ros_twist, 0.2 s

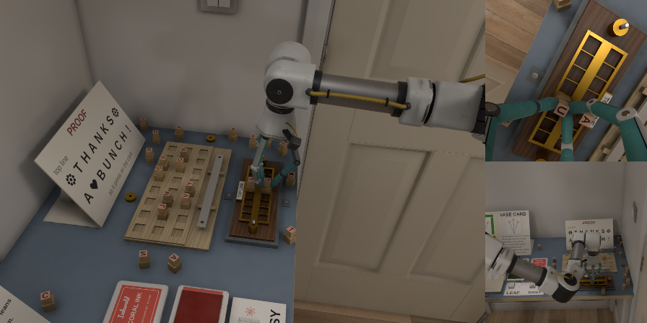R 508 -502 54, 6 4 -100, 93 35 7, 9, tips 0 -19 199, 6 5 200, -6 5 200. Base. Camera 234 145 691, 35 -68 -64, -87 -49 5

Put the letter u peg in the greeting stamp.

twist: {linear: {x: -0.002, y: -0.001, z: -0.012}, angular: {x: 0.03, y: 0.02, z: 0.00}}
gripper: {position: 0.000}
thumb: {thumb_x: 0.000, thumb_y: 0.005, thumb_z: 0.005}
index: {index_x: 0.000, index_y: -0.010, index_z: 0.000}
middle: {middle_x: -0.001, middle_y: -0.010, middle_z: 0.000}
cmd_vel: {linear: {x: 0.000, y: 0.000}, angular: {z: 0.00}}
